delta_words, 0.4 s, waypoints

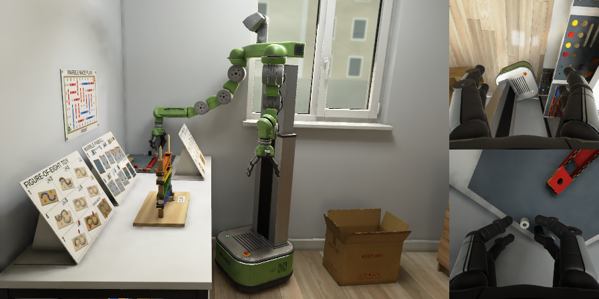R -460 519 2303, -7 99 8, -71 0 -70, 36, tips 18 -26 147, 18 26 147, -18 26 147, -18 -26 147. L 212 477 1599, 0 100 0, -100 0 -7, 126, tips 18 74 147, 18 -74 147, -18 -74 147, -18 74 147. Base. Camera 1350, 1 22 98, 100 -4 0

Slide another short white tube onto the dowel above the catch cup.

R left 1 down 38 tipaway 0 open 1t500500500i500500500m500500501r500500500 L right 0 B500500500
